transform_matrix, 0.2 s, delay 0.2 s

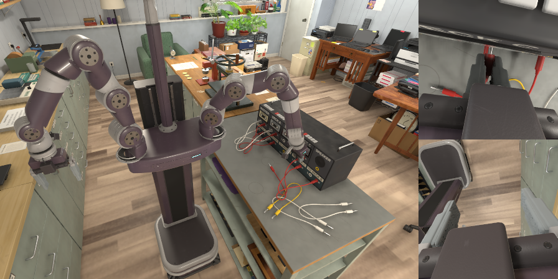R 150 -437 302, 0 0 -100, 0 -100 0, 94. L 247 602 113, -2 43 -90, 100 4 -1, 13. Base. Camera 831 -154 889, -73 30 -62, 39 92 0
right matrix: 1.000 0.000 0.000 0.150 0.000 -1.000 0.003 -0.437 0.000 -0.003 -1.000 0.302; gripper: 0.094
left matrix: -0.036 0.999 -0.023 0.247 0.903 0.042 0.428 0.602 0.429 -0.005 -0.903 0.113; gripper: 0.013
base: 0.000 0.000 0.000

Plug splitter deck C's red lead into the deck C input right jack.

right matrix: 1.000 0.000 -0.001 0.150 0.000 -1.000 0.002 -0.436 -0.001 -0.002 -1.000 0.302
left matrix: -0.038 0.999 -0.023 0.247 0.898 0.044 0.437 0.623 0.438 -0.004 -0.899 0.114; gripper: 0.000
